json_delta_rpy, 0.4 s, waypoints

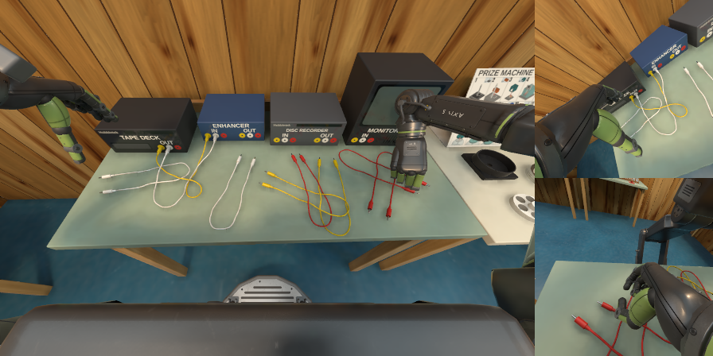R 404 -422 879, -14 -37 -92, -92 39 -1, 7, tips 18 31 106, 18 63 108, 6 44 74, -10 40 66, -22 39 59. L 380 341 1078, 0 0 -100, -100 0 0, 96, tips 15 12 123, 21 -106 124, 4 -106 125, -13 -107 122, -28 -104 102. Base. Head 0 54. Camera 95 0 1326, 59 0 -81, 0 -100 0

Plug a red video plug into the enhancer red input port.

{"right": {"position": {"x": 14.2, "y": -13.7, "z": -21.6}, "rotation": {"roll": 0.6, "pitch": 0.8, "yaw": -6.0}, "index": {"index_x": -0.3, "index_y": 0.3, "index_z": 0.0}, "middle": {"middle_x": -0.1, "middle_y": 0.3, "middle_z": -0.3}, "ring": {"ring_x": 0.0, "ring_y": -0.3, "ring_z": -0.1}, "little": {"little_x": 0.1, "little_y": -0.1, "little_z": 0.0}}, "left": {"position": {"x": 0.8, "y": -0.4, "z": -0.2}}, "head": {"pan": -0.1, "tilt": 0.0}}
